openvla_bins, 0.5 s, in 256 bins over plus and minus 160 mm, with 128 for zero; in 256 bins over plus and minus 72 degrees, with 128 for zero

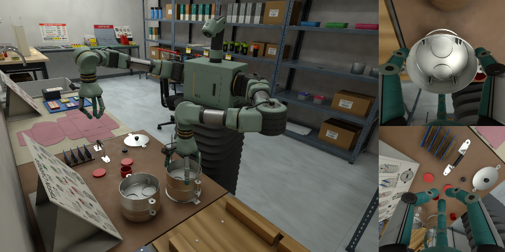R -415 -48 976, -4 90 43, 73 -27 63, 17, tips 0 -17 146, 14 8 147, -14 8 147. L -20 170 887, -4 90 44, -93 -19 31, 136, tips 0 76 148, 65 -38 148, -67 -38 147. Base. Camera 1499, 4 -90 -43

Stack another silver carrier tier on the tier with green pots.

92 184 174 134 129 134 31 128 128 128 128 128 128 128 128 128 131 104 110 128 126 127 255 128 132 128 130 127 127 126 127 127 128 128 128
